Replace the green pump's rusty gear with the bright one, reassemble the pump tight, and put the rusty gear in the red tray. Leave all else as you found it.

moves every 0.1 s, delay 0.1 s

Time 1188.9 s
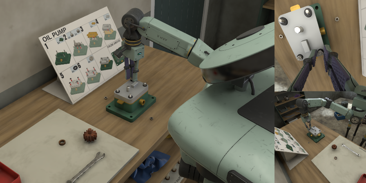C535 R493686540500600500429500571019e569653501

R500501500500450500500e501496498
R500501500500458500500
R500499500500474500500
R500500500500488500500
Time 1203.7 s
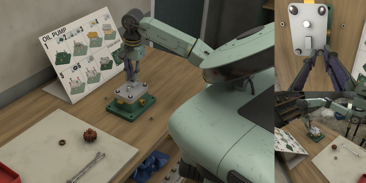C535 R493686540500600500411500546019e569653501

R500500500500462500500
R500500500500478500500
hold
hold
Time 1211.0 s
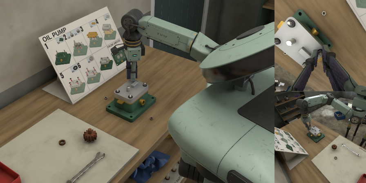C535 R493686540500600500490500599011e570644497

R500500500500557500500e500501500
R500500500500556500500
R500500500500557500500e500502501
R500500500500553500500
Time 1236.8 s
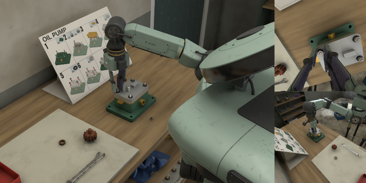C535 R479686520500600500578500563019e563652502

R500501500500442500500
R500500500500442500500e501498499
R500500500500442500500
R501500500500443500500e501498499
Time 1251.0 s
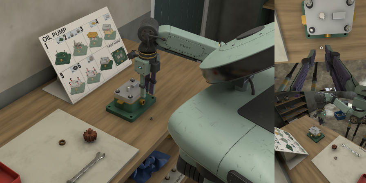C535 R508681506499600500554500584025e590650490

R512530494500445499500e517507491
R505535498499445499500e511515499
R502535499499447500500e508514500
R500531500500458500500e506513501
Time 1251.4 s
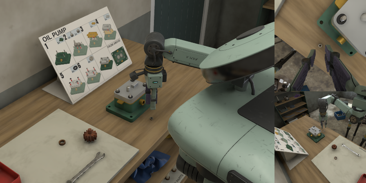C535 R512694504500600500477500597025e598654487

R500526500500472500500
R500515500500486500500
hold
hold
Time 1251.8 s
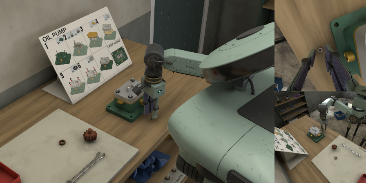C535 R512704504500600500444500583025e599660488

hold
R500507500
R500513500
R500513500
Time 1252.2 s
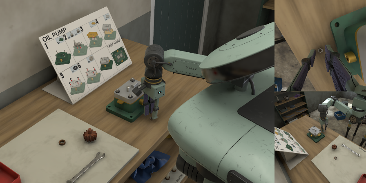C535 R512705504500600500444500583025e600661488

R500510499
hold
R499502500
R499501500500500500490
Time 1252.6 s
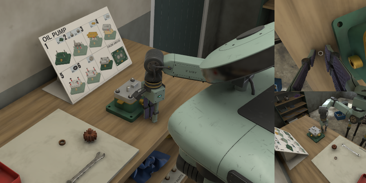C535 R512709504500600500444500583025e600663488

R500501500500500500490
R500501500500500500490
R500501500500500500478
hold
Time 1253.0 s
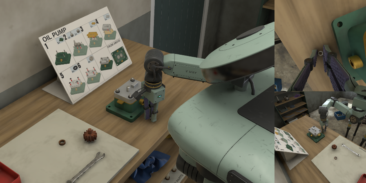C535 R512709504500600500444500583014e600663488

hold
hold
hold
hold
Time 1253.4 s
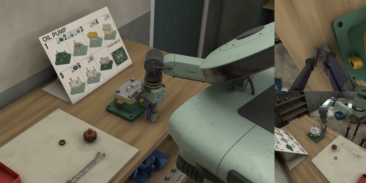C535 R512709504500600500444500583012e600663488

hold
R500494500
R500488500
R500483500
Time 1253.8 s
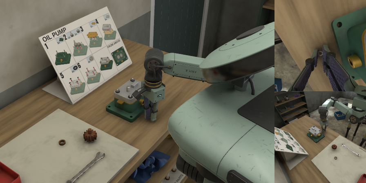C535 R512707504500600500444500583011e600662488

R500479500500497500500
R500473500500478500500e497482496
R500468500500457500500e495482497
R499465501500445500500e492482498
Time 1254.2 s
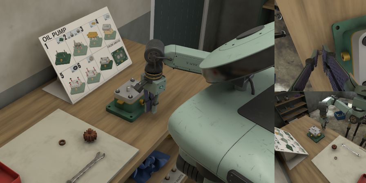C535 R512697504500600501428499569011e599658487

R497467502499444500500e491483499
R492468503500443499500e484486505
R485471505500444500500e480489509
R477482508500445500500e474494514
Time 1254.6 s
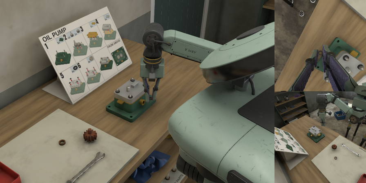C535 R510683505500600500400500495011e595651487

R471490510500444500500e468500519
R467498511500444500500e468500518
R469502511501447500500e469504517
R474504509501455501500e474510516
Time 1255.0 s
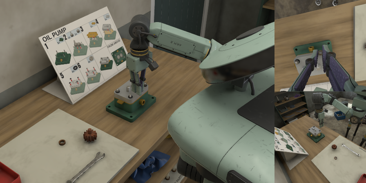C535 R498679509500600499435500424011e583649494

R482508506501467501500
R491506503501482500500
hold
hold
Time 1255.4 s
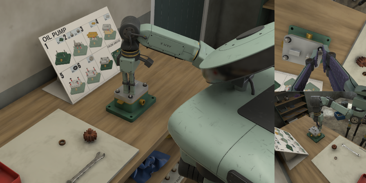C535 R491681511500600500471500404011e575654499

hold
hold
R500502500
R500505500
R500507500
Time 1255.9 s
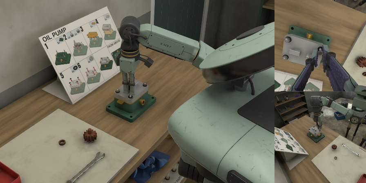C535 R491682511500600500471500404011e574654499

R500506500
R500506500
R500505500
R500504500
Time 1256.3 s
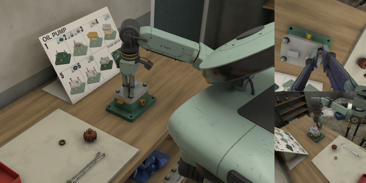C535 R491684511500600500471500404011e575655500

hold
R500500500
hold
R500500500499504500500
R500500500500523500500
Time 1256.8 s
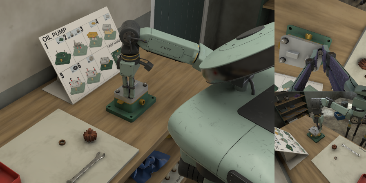C535 R491685511500600500471500404011e575656500

R500500500500544500500
R500500500500555500500e507479489
R500500500500557500500
R500500500500557500500
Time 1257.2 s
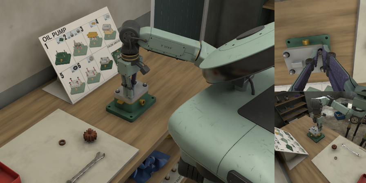C535 R491685511500600500426500433011e577650497

R500500500500557500500e503483490
R500500500501557500500e502489493
R500500500501556500500e501499499
R500500500500558500500e501500500
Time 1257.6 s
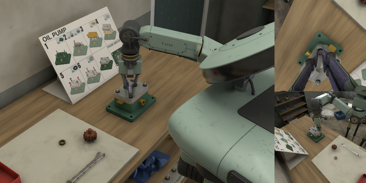C535 R492685511500600500400500509011e578643493

R500500500500557500500e500499500
R500500500500557500500e500500500
R500500500500557500500e500502501
R500500500501557500500e500503502
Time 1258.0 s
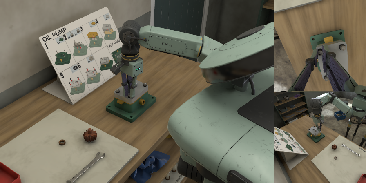C535 R491685511500600500440500580011e578643493

R500500500501556500500e499503502
R500500500500557500500e500498499
R500500501500557500500e500500500
R500500501500558500500e500499499
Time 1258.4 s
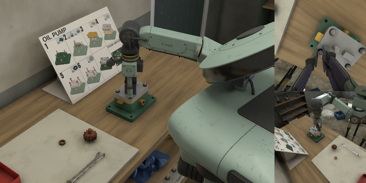C535 R491685511500600500518500598011e578644494

R500500501500558500500e500500500
R500500501500557500500e500501501
R500500501500557500500e500498499
R500500501500557500500e499500500
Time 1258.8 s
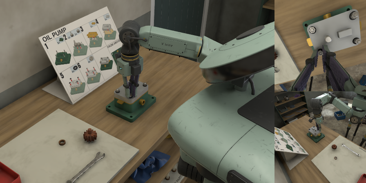C535 R491685511500600500586500551011e578644494

R500500501500556500500e500500500
R501500501500557500500e500500500
R501500501500557500500e500501500
R501500501500558500500e500498499
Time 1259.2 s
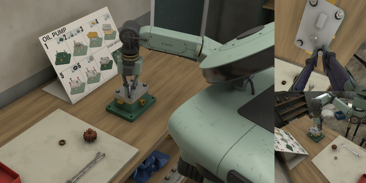C535 R491685511500600500596500471011e578643493

R500500500500556499500e499497499
R501500500500553500500e500496498
R501500500500544500510
R501500500500528500508
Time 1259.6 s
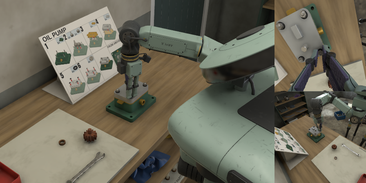C535 R491685511500600500545500411011e578643493

hold
hold
R500501500499496499500
R500500500500477499500
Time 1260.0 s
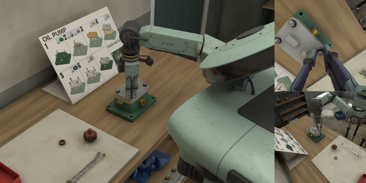C535 R492685511500600500522500402019e579640491

R499500500500457500500e497521513
R499500500500446500500
R499500500500446500500
R500500500500444500500
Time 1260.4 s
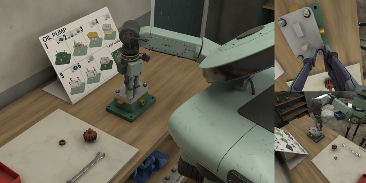C535 R491685511500600500567500426019e577647496

R500500500500445500500e498508504
R500500500500445500500e499503501
R500500499500445500500e500499499
R500500499500445500500e500502501
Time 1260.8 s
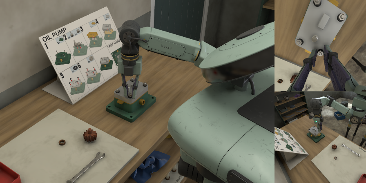C535 R491685511500600500600500499019e576652498

R500500500500445500500e500500500
R500500500500444500500e501498499
R501500500500445500500e501499499
R501500500500445500500e501498499
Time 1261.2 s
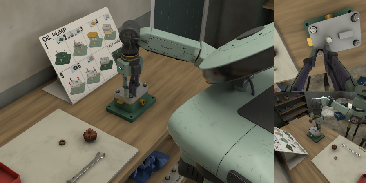C535 R491685511500600500570500571019e576652498

R500500500500445500500e500502501
R500500500500444500500e500497499
R500500500500444500500e500502501
R500500500500445500500e501499499
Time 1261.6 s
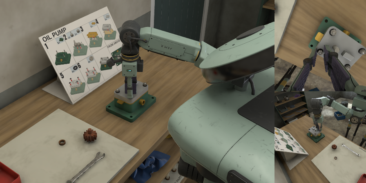C535 R491685511500600500496500600019e577651498

R500500500500445500500e499503501
R501500500500445500500e500500500
R500500500500447500500e500501501
R500500500500458500500e501494497
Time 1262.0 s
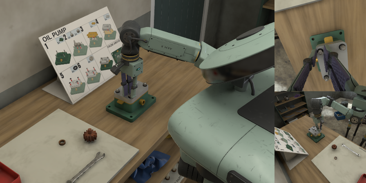C535 R492685511500600500425500566019e577652498

R500500500500472500500e501494497
R500499500500487500500
R500499500500495500500
hold
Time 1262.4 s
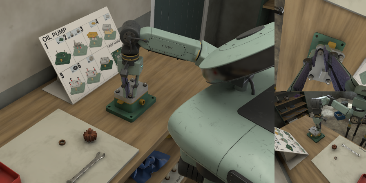C535 R492685511500600500404500527019e577650497

hold
R500500500500494500500
R500500500500488500481
R500501500500490500500
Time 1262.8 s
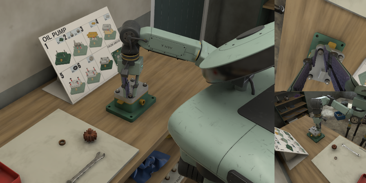C535 R492685511500600500403500523019e577651498

hold
R500500500
hold
hold
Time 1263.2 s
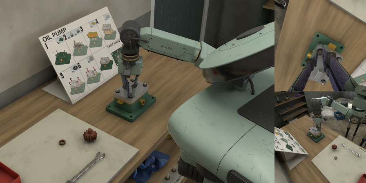C535 R491685511500600500401500514012e576652498

hold
hold
R500500500500504500500
R500500500500523500500
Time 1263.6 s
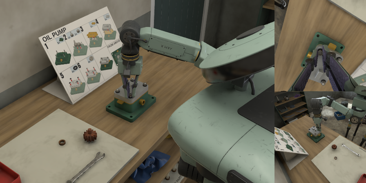C535 R492685511500600500401500515011e576652498

R500500500500544500500
R500500500500555500500
R500500500500556500500
R500500500500558500500e502487492
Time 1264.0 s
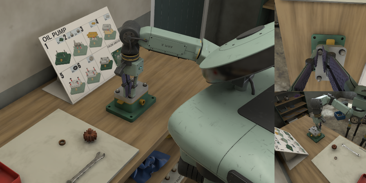C535 R491685511500600500422500562011e578646495

R500500500500556500500e500498499
R500500500500556500500e499498499
R500500500500557500500e499501501
R500500501500557500500e499499500
